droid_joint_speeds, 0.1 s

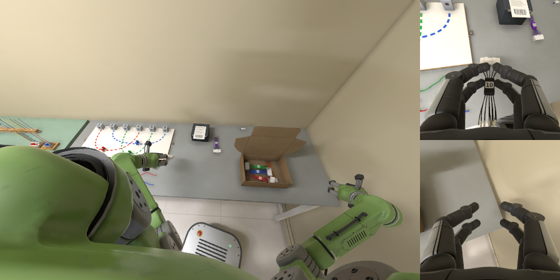R joints 43 -11 34 87 42 -86 71, 508 -500 151, 63 -20 -75, -5 -97 22, 37, tips 18 -27 146, 18 27 147, -18 27 147, -18 -27 146. L joints 55 -38 48 101 69 -112 85, 376 388 152, 59 -8 -80, 7 -99 15, 3, tips 18 12 144, 18 -8 143, -18 -16 146, -18 15 146. Torso joints 785. Base. Head 19 53. Camera 102 23 823, 57 19 -80, 32 -95 0

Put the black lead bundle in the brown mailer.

[0.00, 0.00, 0.00, 0.00, 0.00, 0.00, 0.00, 0.70, 0.000, 0.000, 0.000, 0.000, 0.000, 0.000, 0.000, 0.000, 0.000, 0.000, 0.000, 0.000, -0.40, -0.08, 0.16, -0.07, 0.28, -0.31, 0.04, 0.98, 0.000, -0.082, -0.034, 0.000, 0.115, -0.039, 0.000, 0.112, -0.044, 0.000, -0.110, -0.044, 0.000, 0.000, 0.000, 0.00, 0.00, 0.00]
